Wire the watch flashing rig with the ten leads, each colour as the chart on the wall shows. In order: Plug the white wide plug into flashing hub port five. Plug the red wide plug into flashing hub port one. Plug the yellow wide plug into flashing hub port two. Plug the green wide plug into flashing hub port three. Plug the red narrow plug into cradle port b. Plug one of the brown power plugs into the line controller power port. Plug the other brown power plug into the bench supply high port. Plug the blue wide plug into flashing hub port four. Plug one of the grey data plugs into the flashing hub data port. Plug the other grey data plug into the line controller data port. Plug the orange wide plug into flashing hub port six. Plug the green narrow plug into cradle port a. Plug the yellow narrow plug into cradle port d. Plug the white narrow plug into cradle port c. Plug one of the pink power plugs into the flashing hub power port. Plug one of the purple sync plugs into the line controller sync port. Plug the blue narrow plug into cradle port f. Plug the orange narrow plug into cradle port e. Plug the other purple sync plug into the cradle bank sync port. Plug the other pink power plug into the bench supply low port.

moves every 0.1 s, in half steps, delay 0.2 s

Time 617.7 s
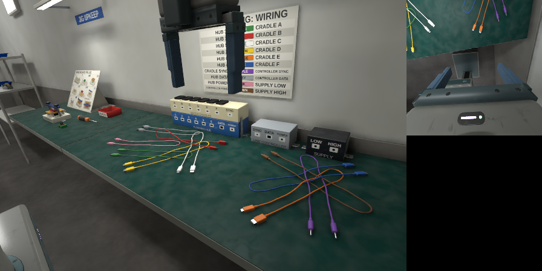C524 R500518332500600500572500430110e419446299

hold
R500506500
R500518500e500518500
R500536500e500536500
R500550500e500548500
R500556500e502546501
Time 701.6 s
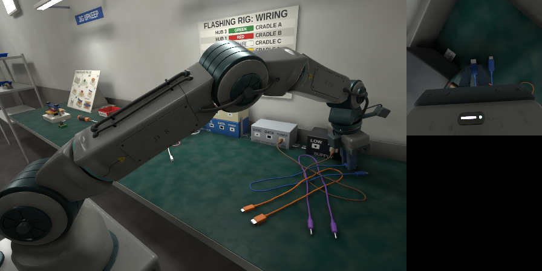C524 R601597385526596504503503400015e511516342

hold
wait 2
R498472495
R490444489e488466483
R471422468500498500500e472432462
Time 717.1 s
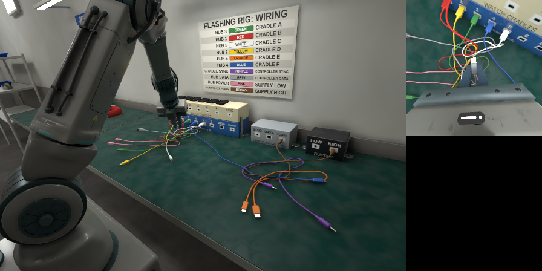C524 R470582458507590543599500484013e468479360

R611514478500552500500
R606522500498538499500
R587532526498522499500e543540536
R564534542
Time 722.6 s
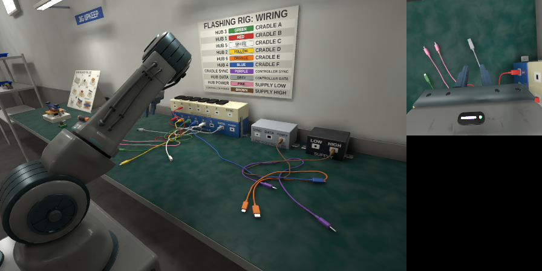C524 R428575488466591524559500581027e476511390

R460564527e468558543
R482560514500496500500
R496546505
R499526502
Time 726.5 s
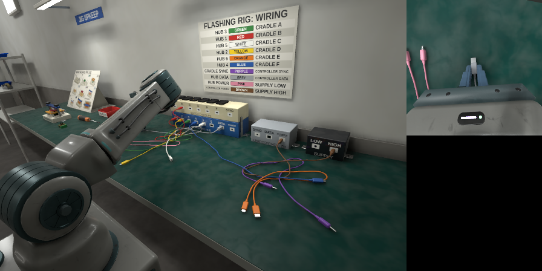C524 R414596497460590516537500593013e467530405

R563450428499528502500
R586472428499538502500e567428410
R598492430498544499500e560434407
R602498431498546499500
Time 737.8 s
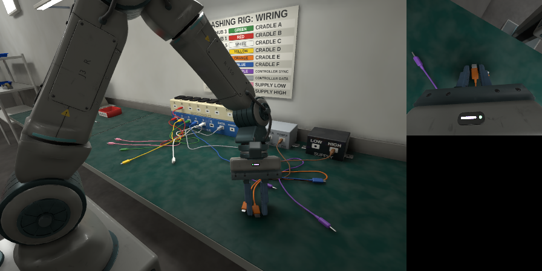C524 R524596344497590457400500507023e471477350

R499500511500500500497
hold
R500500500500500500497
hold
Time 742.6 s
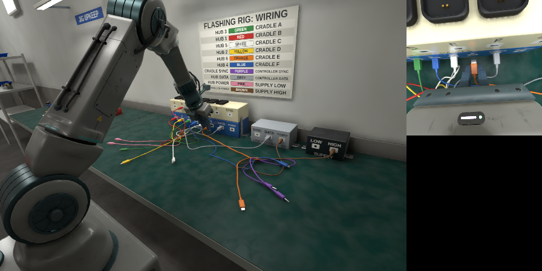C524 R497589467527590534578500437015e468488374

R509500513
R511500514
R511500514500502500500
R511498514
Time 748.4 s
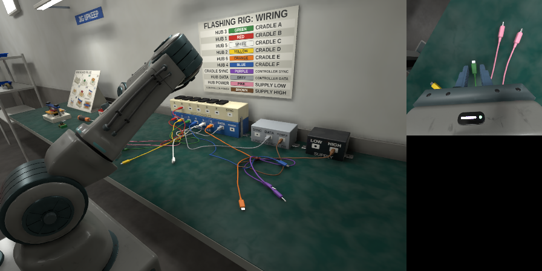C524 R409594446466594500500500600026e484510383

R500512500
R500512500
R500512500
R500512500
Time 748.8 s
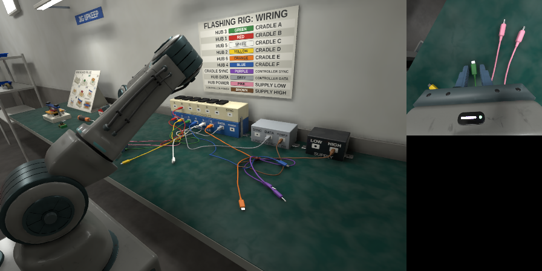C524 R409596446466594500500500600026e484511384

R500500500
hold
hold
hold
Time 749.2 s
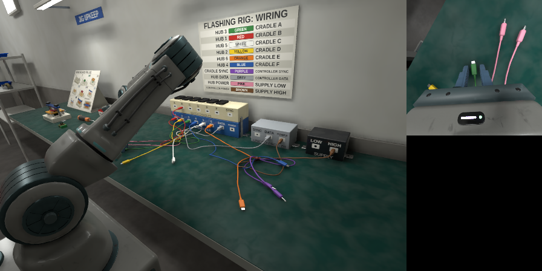C524 R409597446466594500500500600026e484511384

hold
hold
hold
R500500500500500500474
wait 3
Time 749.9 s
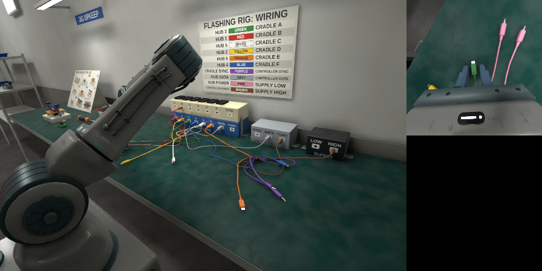C524 R409597446466594500500500600024e484511384

hold
hold
R502474501
R503450504500504500500
R509436513501520498500
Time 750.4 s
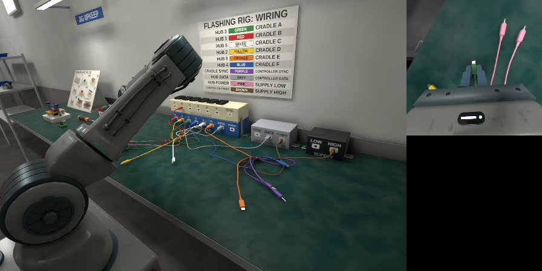C524 R409597446466594500500500600012e484511384

R515442525500538500500
R524450538500554500500
R528460542499564502500e479454474
R532466549500568500500e473454478
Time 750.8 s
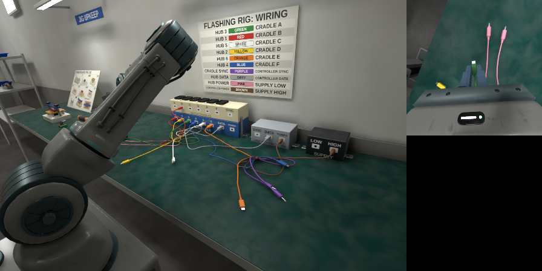C524 R411585449467594506518500598012e482504380

R534472550502570501500e467456482
R537476553502570501500
R537480551502570501500
R540482555500568500500
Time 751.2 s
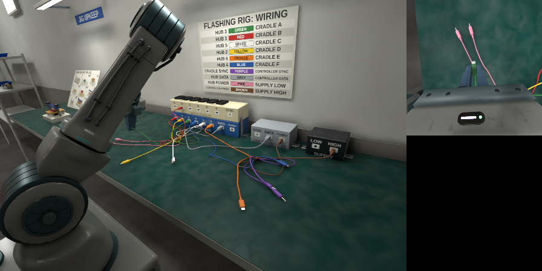C524 R418578459473594521561500579012e477495375

R538482554500568500500
R541482553500570500500
R540482550501570498500
R540482550501570498500e453492520
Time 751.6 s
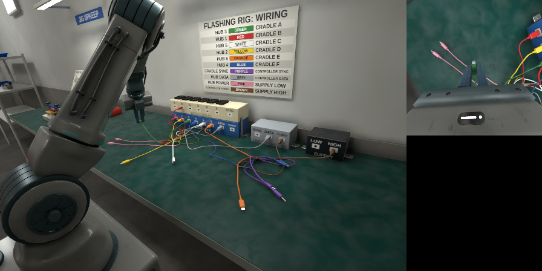C524 R426575470485594531591501542012e467488375

R540484550500568500500
R543486549502570501500
R541486549502570501500
R539486548501568498500
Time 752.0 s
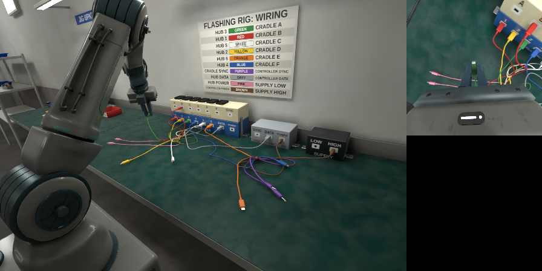C524 R434571480502594534600500495012e458486379

R542490547500566500500
R545496550500556500500
R546502553500544500500
R545514555501526498500
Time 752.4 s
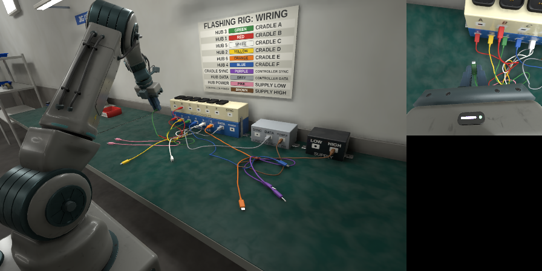C524 R443569489517594530586500450012e449490387

R541524553
R533522542
R526512530
R513502515
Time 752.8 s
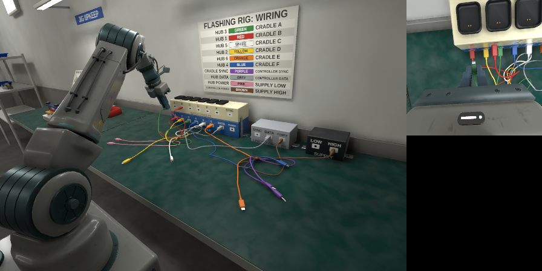C524 R451572500522594527577500437012e447500397

R505500507
R503498504
hold
hold
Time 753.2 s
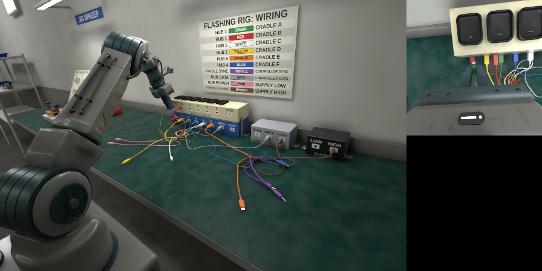C524 R454573503522594527578500437012e448505400

hold
R503498504
R506498510502502501500
R509498513
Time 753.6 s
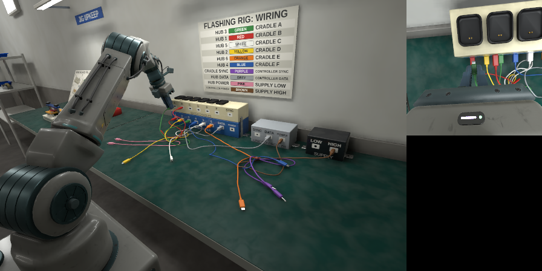C524 R454573503522594527578500437012e448505400

R511500514
R510500511
R510498511
R513498515
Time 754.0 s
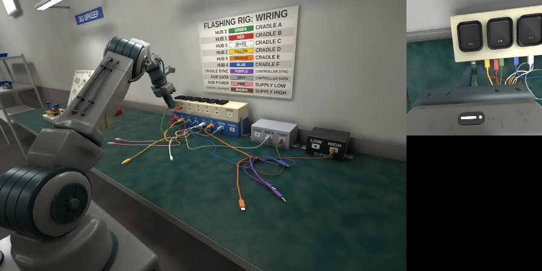C524 R456573505522594527577500436012e448508401

R517498519504500497500
R517500519
hold
R506498505
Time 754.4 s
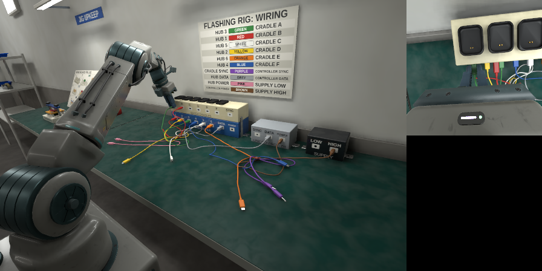C524 R457573507522594526577500436012e447511403

R501498498503500499500
hold
R499498497
hold
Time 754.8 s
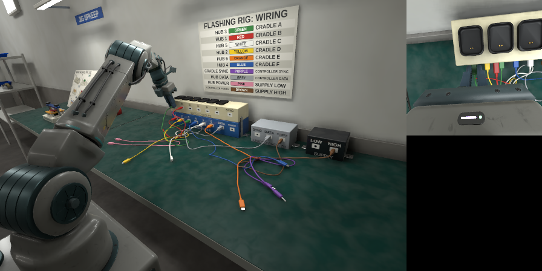C524 R457573507522594527577500437012e447510403

hold
R501498498500500500514
hold
hold
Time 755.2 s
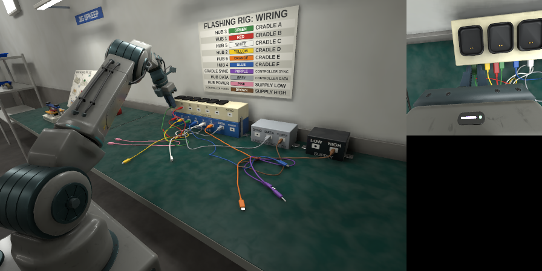C524 R457573507522594527577500437012e448509403

hold
R499498497
R492478485e506482487
R483460470500498500500
R474458448500488500500
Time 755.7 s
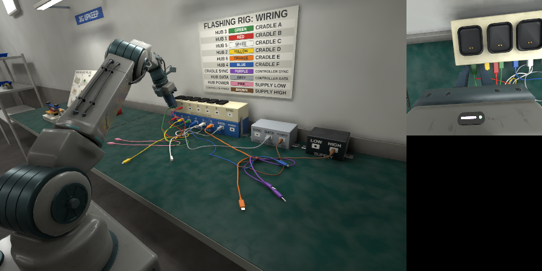C524 R457573506522594527577500437026e448509402

R468474433500472500500
R469492432500452500500
R470502437500438500500
R471508444498430499500
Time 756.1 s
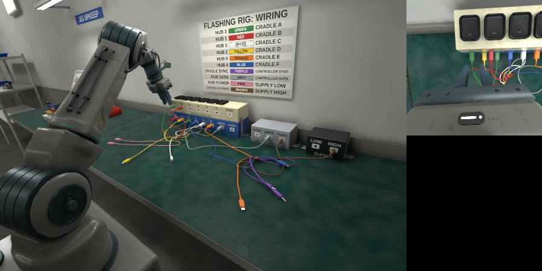C524 R452566497520594529583500444026e450497393

R471510444498428499500
R473512445500426500500e559488455
R474512443499426502500e564498460
R474512443497428501500e563506466
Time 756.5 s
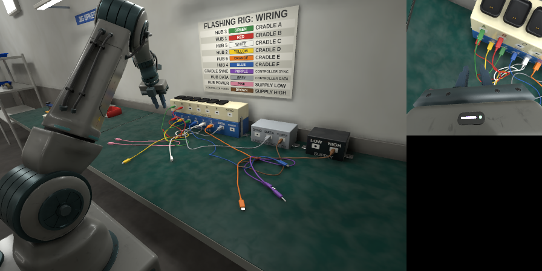C524 R446567486505594535599499486026e458488381

R471512444497428501500
R472514442500426500500
R475514441500426500500
R475512441498428499500
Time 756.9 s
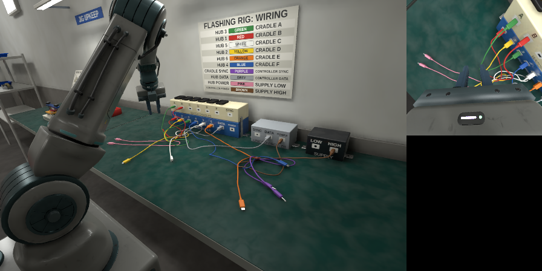C524 R440569474488594532593500536026e470489374

R475512441498428499500
R476512440497426501500e552540494
R477512438499426502500e550544497
R477512438500426500500e542542500
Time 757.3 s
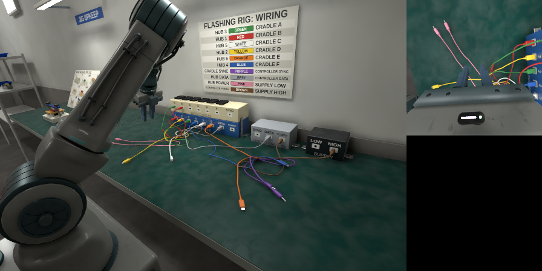C524 R435572463474594522564499577026e480493370

R477512438500428500500
R478512439498428499500
R480514439498428499500
R480514439500426500500
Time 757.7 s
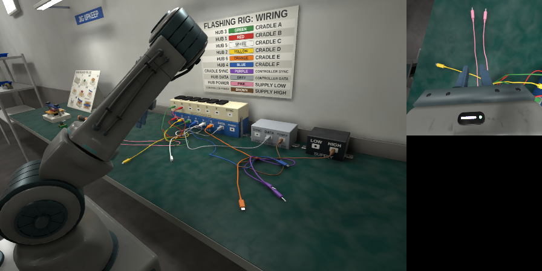C524 R430574450466594507517499598026e489501369

R481514438500426500500
R482514440500426500500e511532519
R482518440498428499500e507530521
R483522443498430499500e503528521
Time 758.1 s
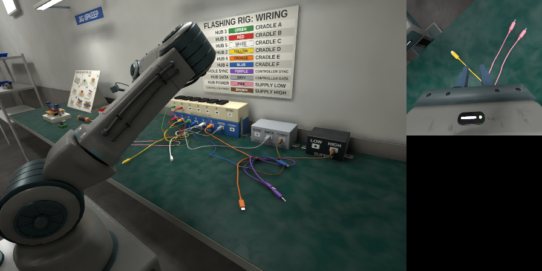C524 R426577438468594489467500594026e492507371

R485528444500436500500e499524520
R486540451500452500500e503526517
R489548459500468500500e505524513
R493546477e504520511
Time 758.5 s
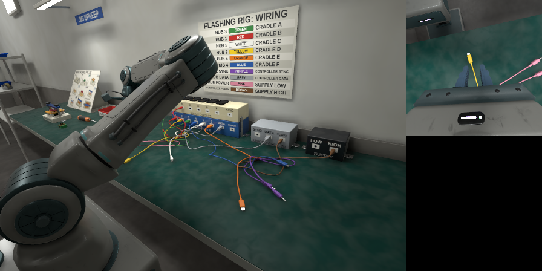C524 R422581426477594475427500568026e493512375

R498536490e503516508
R501522498500500500500
R500510500
hold
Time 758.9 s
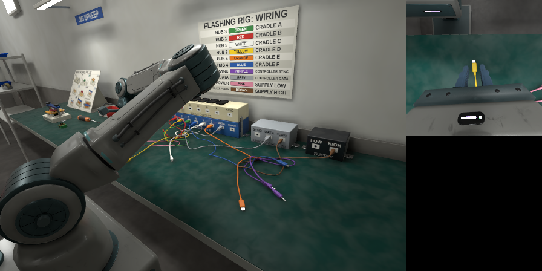C524 R421590421480594472418500557026e494517377

R500500500
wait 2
R500502500
R500508500
R500512500
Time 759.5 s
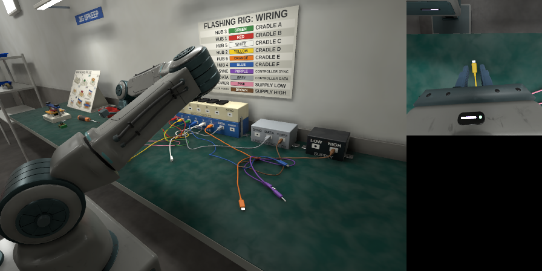C524 R421591421480594472418500557026e494517378

R500512500501498498500
R500512500
R500512500
R500512500
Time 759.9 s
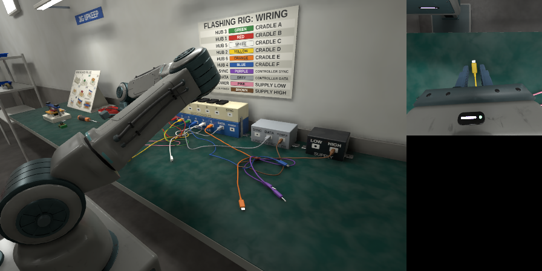C524 R421593421481594472417500556026e494518378

R500512500
R500512500
R500512500
R500512500
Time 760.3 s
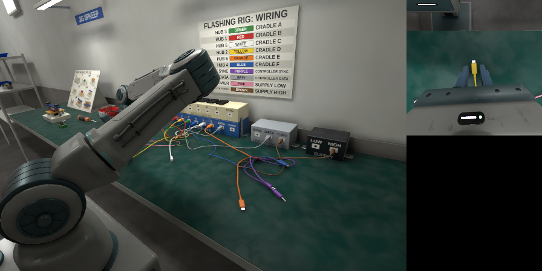C524 R421596421482594472417500556026e494519379

R500500500
hold
hold
hold
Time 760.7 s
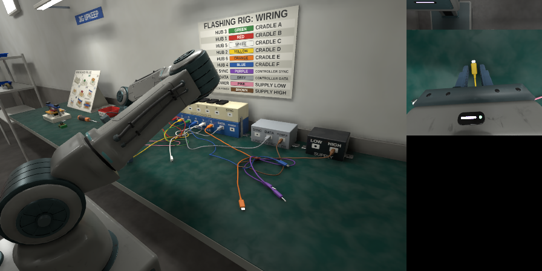C524 R421597421482594472417500556026e494519379

hold
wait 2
R500500500500500500474
hold
hold
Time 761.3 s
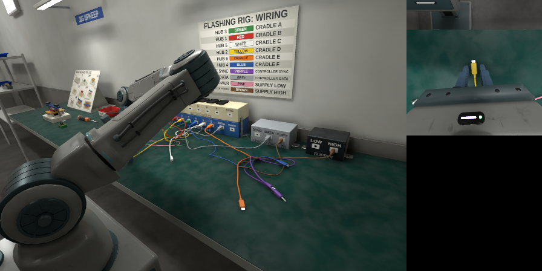C524 R421597421482594472417500556026e494519379

hold
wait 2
R502472501500502500500
R505446504500508500500
R512434512500524500500
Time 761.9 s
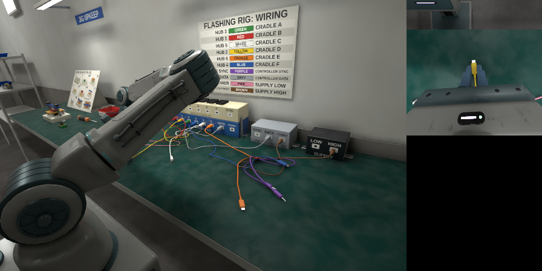C524 R421597421482594472417500556012e494519379

R519442520499544502500
R526454528499560502500
R529464532500570500500e513470455
R534472536500574500500e510470456
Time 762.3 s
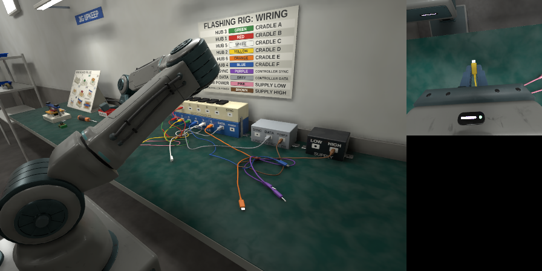C524 R423586423477594475427500568012e494512374

R535478537500574500500
R537482538500574500500
R538484541502574501500
R540486541502574501500
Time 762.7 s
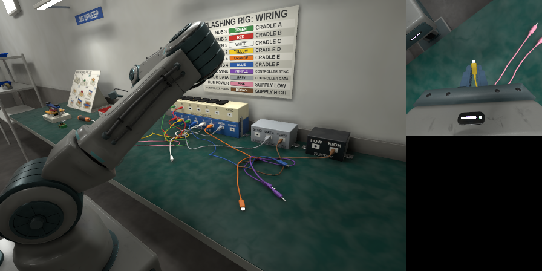C524 R429579430468594489469500595012e496506365

R543488540502572501500
R543488540500572500500e479462474
R543488540500574500500e475462479
R543488540500574500500e467458482
